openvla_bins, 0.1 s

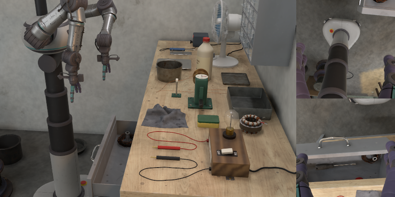R -314 -13 1547, 0 90 44, 10 -44 89, 83, tips 0 -50 96, 8 49 97, -8 49 97. L -205 -117 1750, 0 90 44, -10 44 -89, 83, tips 0 50 96, 8 -49 97, -8 -49 97. Camera 968, 0 -90 -44

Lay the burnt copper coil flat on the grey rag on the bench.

128 135 131 128 128 128 255 128 128 128 128 128 128 128 128 128 128 135 131 128 128 128 255 128 128 128 128 128 128 128 128 128
